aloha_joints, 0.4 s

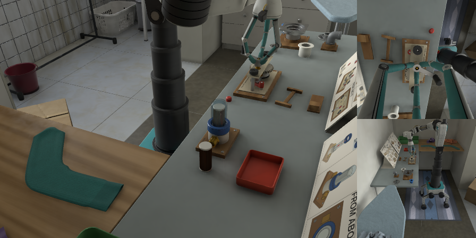R joints 64 47 -75 114 -104 93 95, 386 -122 924, -7 3 -100, -86 51 8, 16, tips 0 -13 198, 13 8 199, -13 8 199. Torso joints 434. Base. Camera 543 -1125 1377, -34 76 -56, 92 38 -5
[1.111, 0.822, -1.304, 1.989, -1.813, 1.625, 1.653, 0.09, 0.000, -0.013, 0.198, 0.013, 0.008, 0.199, -0.013, 0.008, 0.199, 0.434, 0.000, 0.000, 0.000]

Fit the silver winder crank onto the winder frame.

[1.086, 0.829, -1.286, 1.992, -1.826, 1.614, 1.829, 0.01, 0.000, -0.001, 0.194, -0.007, -0.004, 0.191, 0.006, -0.003, 0.191, 0.434, 0.000, 0.000, 0.000]
